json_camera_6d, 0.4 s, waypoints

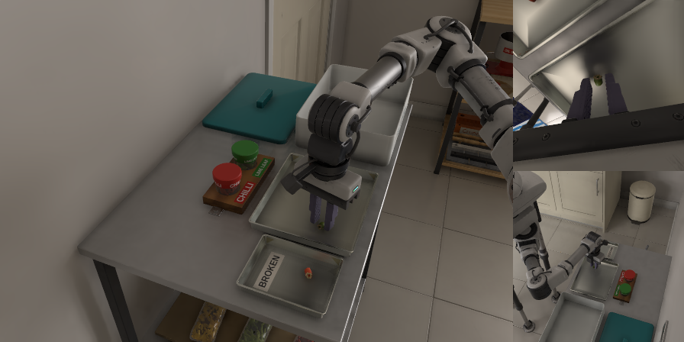R 124 92 838, 1 78 62, -77 -39 51, 20. Base. Camera 616, -1 -79 -62
{"arm": {"position": [0.124, 0.092, 0.838], "rotation": [-0.639, 0.486, -0.596, -0.769, -0.388, 0.508], "gripper": 0.020}, "base": [0.000, 0.000, 0.000]}

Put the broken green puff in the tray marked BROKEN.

{"arm": {"position": [0.124, 0.098, 0.843], "rotation": [-0.640, 0.485, -0.597, -0.768, -0.389, 0.508], "gripper": 0.020}, "base": [0.000, 0.000, 0.000]}
